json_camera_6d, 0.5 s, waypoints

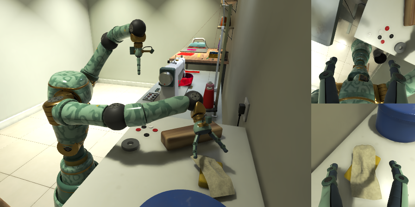R 160 143 542, 21 88 -42, -96 11 -26, 83, tips 0 -50 97, 0 49 96. L -73 -149 822, 0 92 40, 7 40 -91, 83, tips 0 50 96, 0 -49 97. Camera 1365, 0 -92 -40
{"right": {"position": [0.160, 0.143, 0.542], "rotation": [0.181, -0.455, -0.872, -0.960, 0.112, -0.258], "gripper": 0.083, "thumb": [0.000, -0.050, 0.097], "index": [0.000, 0.049, 0.096]}, "left": {"position": [-0.073, -0.149, 0.822], "rotation": [0.998, -0.023, 0.065, 0.069, 0.399, -0.914], "gripper": 0.083, "thumb": [0.000, 0.050, 0.096], "index": [0.000, -0.049, 0.097]}}

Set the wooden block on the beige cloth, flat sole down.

{"right": {"position": [0.152, 0.113, 0.592], "rotation": [0.477, -0.518, -0.710, -0.686, 0.285, -0.669], "gripper": 0.083, "thumb": [0.000, -0.050, 0.097], "index": [0.000, 0.049, 0.096]}, "left": {"position": [-0.074, -0.148, 0.821], "rotation": [0.998, -0.024, 0.064, 0.068, 0.398, -0.915], "gripper": 0.083, "thumb": [0.000, 0.050, 0.096], "index": [0.000, -0.049, 0.097]}}
